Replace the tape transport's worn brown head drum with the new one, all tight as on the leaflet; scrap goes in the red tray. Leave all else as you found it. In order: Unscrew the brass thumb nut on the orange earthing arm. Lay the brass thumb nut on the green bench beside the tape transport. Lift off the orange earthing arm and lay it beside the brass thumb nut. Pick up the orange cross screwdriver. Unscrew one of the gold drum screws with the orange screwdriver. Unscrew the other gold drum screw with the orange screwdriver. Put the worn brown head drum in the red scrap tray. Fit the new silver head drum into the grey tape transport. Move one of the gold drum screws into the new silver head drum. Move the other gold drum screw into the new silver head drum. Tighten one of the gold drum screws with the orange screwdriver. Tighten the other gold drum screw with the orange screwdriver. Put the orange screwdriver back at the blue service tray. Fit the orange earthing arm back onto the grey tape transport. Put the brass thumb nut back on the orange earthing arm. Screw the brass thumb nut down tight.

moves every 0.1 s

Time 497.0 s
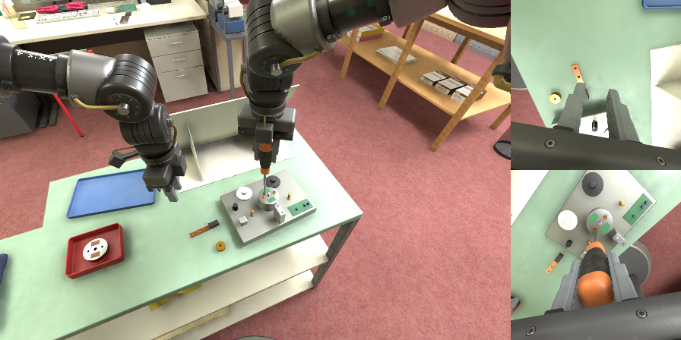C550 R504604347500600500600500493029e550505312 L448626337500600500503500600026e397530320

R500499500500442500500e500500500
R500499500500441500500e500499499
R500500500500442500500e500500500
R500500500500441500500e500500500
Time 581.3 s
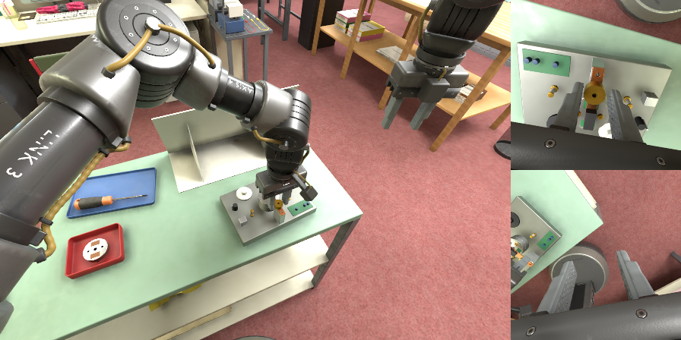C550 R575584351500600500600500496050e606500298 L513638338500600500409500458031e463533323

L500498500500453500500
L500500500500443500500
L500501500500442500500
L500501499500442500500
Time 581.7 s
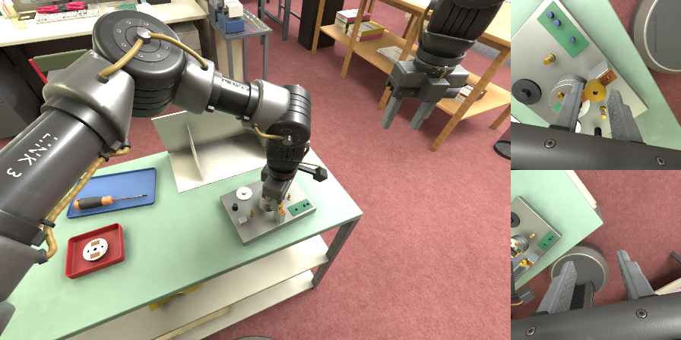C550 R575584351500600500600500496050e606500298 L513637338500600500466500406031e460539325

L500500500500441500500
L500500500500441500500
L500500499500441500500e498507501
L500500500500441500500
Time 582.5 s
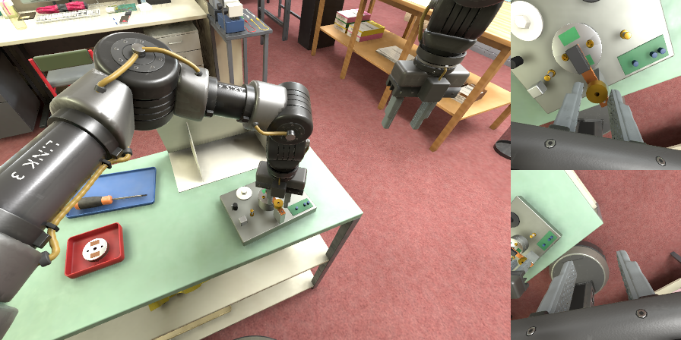C550 R575583351500600500600500496050e606500298 L513637338500600500599500488031e458544326

L500500500500441500500e500500500
L500500500500441500500e500499500
L500499500499441500500e500500500
L500500499499441500500e500501500
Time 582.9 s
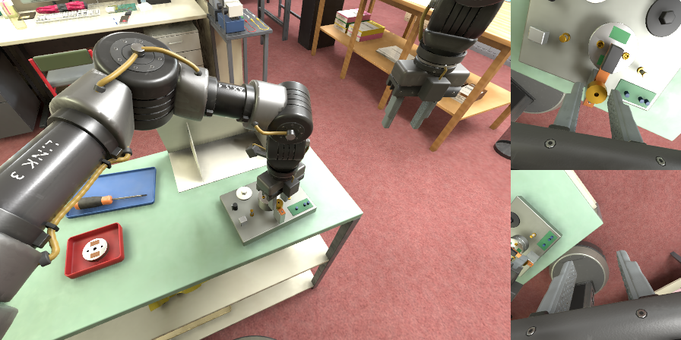C550 R575583351500600500600500496050e606500298 L513637338500600500571500570031e458544326

L499501499500441500500e500500500
L499500500500441501500e499501501
L500499500500441500500e500500500
L501500500500441500500e500498500
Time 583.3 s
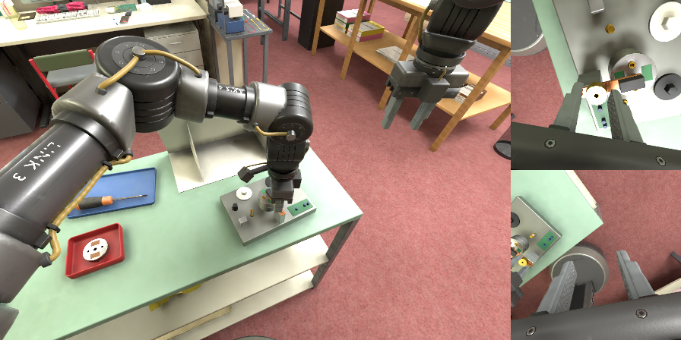C550 R575583351500600500600500496050e606500298 L513637337500600500490500599031e458545326

L500500500500445500500e500501500
L500503500500466500500
L500505500500488500469
L499504500
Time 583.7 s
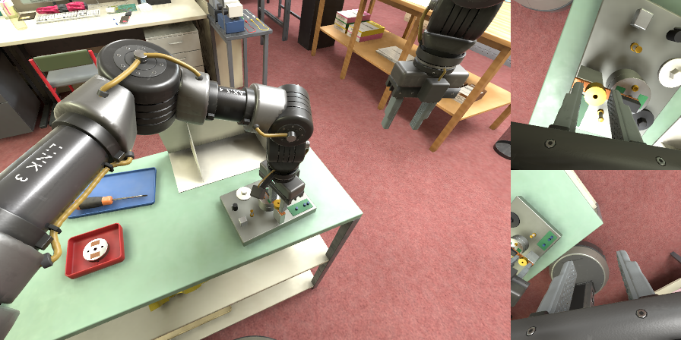C550 R575583351500600500600500496050e606500298 L513639338500600500441500580031e458546326

hold
hold
hold
hold
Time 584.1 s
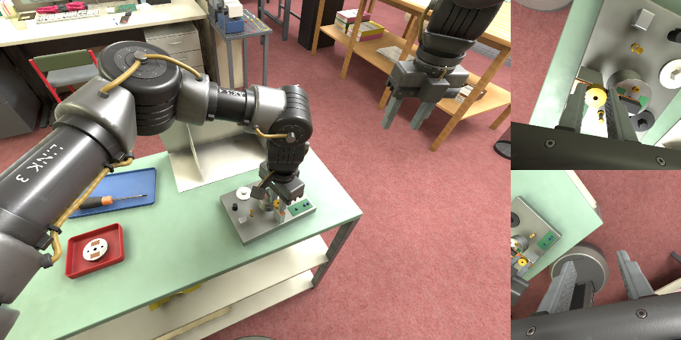C550 R575583351500600500600500496050e606500298 L513639338500600500441500581024e458547326

L500500500500504500500
L500500500500525500500
L500500500500547500500e504485498
L500500500500557500500
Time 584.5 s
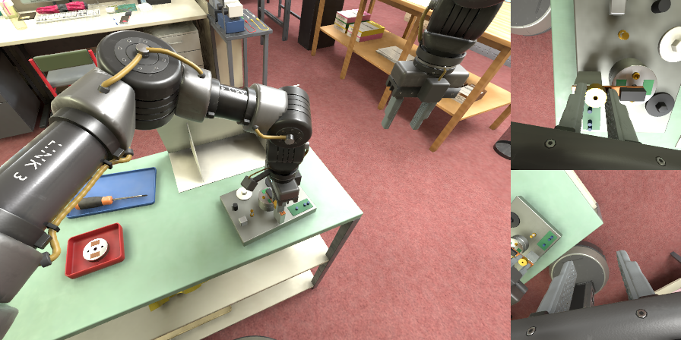C550 R575583351500600500600500496050e606500298 L513639338500600500484500599024e459543326

L500500499500559500500
L500500499500560500500
L500500499500559500500
L500500499500559500500
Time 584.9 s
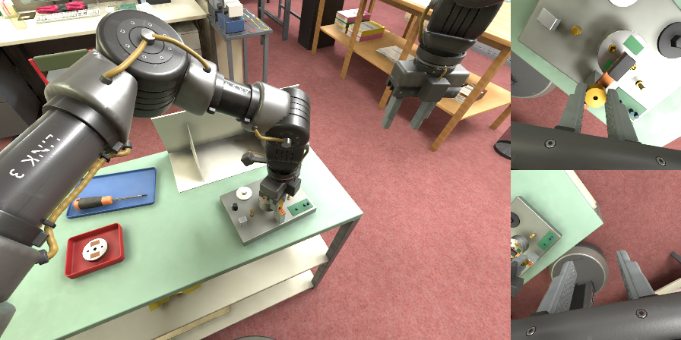C550 R575583351500600500600500496050e606500298 L513639338500600500568500573024e461537324

L499500498500560500500e502497499
L499500498500558500500e498502501
L499500498500559500500e501501500
L499500498500559500500e500500500
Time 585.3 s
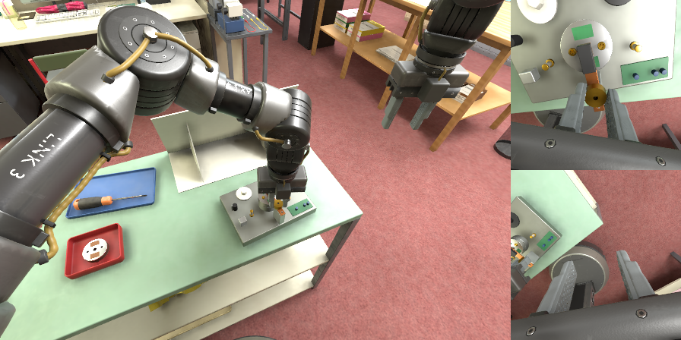C550 R575584351500600500600500496050e606500298 L513639338500600500600500493024e462536323

R499499499 L498500498500560500500e498502501
L498500498500559500500e499498500
L497500498500559500500e499498500
L497500498500558500500e498502501
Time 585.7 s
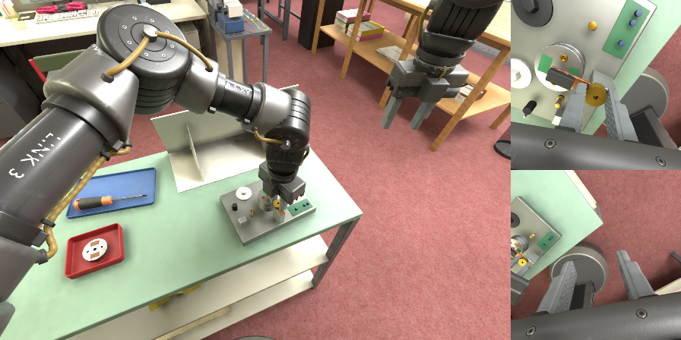C550 R575583351500600500600500496050e605500298 L513639338500600501556500417023e462536324

L497500499500558500500e500500500
L498500499500559501500e500500500
L498500499500559501500e501502500
L498500499500559501500e501501500
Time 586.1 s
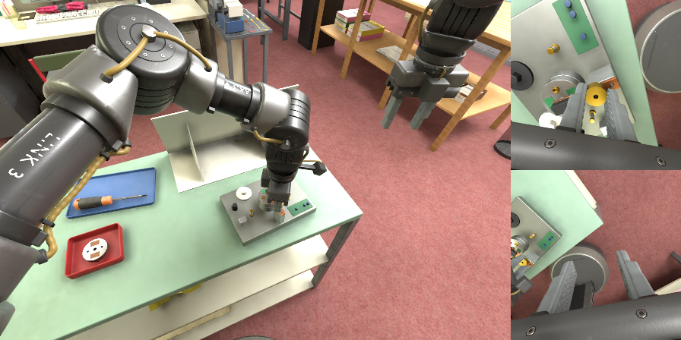C550 R575583351500600500600500496050e605500298 L513639338500600500471500404023e462536324

L499500499500559501500e503499499
L499500499500559501500e500501500
L499500499500555500500
L498500499500534500500
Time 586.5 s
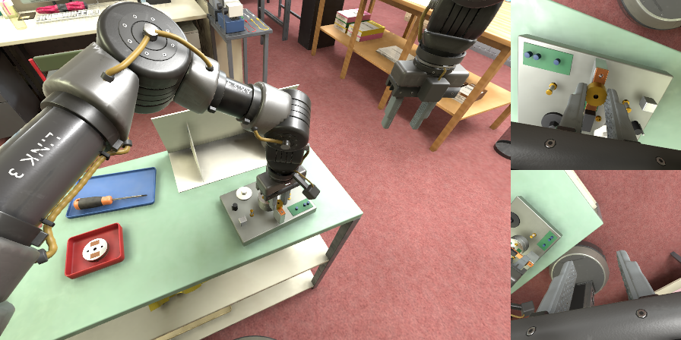C550 R575583351500600500600500496050e606500298 L513639338500600500410500457023e462535323

L498500499500511500500
hold
hold
L498500499500500501510
L498500499500500501508
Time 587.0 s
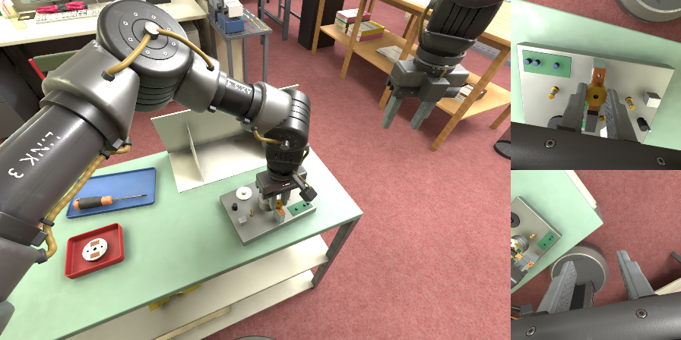C550 R575583351500600500600500496050e606500298 L513639338500600500408500461023e463535323

L498500499500499500500
hold
hold
L501496500
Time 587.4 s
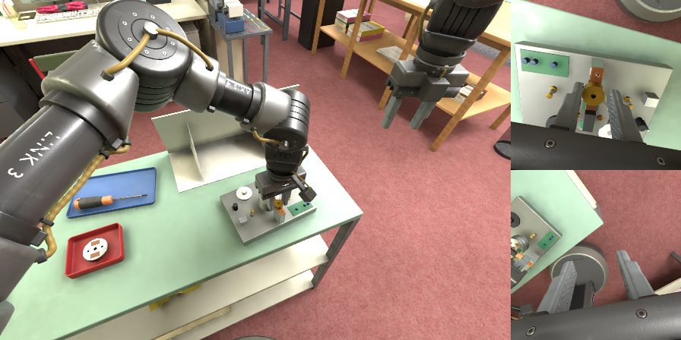C550 R575583351500600500600500496050e606500298 L513639338500600500408500460031e463535323

L501494500500496500500
L500495500500475500500
L499498499500453500500
L499500500500443500500
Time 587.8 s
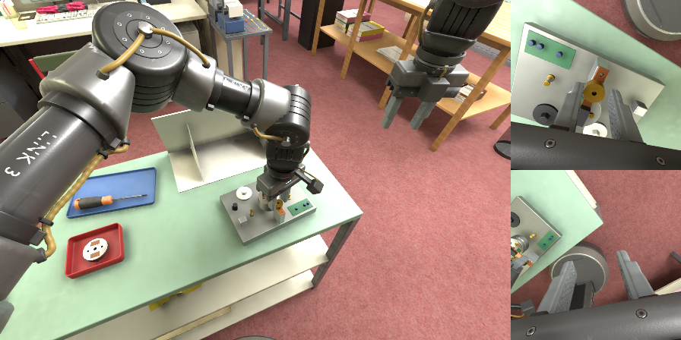C550 R575583351500600500600500496050e606500298 L513637337500600500428500430031e461536324

R500500500 L500500501500441500500
L501500500500442500500
L500500499500440500500
L500500500500440500500e496509502
